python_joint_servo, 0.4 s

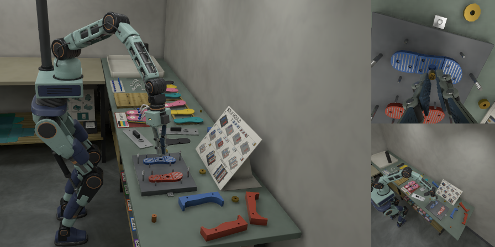R joints 45 57 -14 76 16 37 -3, 413 -534 813, 9 -18 -98, 87 49 -1, 12. Torso joints 351. Base. Camera 99 -1838 1559, 28 87 -41, 96 -27 8
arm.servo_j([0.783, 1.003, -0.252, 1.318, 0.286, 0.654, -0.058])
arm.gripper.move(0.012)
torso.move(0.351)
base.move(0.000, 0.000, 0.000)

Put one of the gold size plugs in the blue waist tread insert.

arm.servo_j([0.786, 1.019, -0.248, 1.316, 0.289, 0.639, -0.061])
arm.gripper.move(0.000)
